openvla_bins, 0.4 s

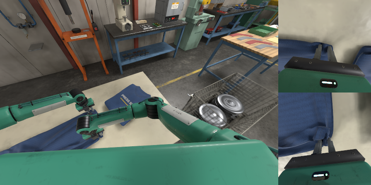R -277 293 637, 0 62 79, 86 -40 32, 20. L -390 147 749, 0 62 79, 86 -40 31, 21. Base. Head -3 52. Camera 1499, 0 -62 -79

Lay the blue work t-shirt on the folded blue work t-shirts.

128 127 128 128 127 129 33 126 128 127 127 128 129 38 128 128 128 128 128
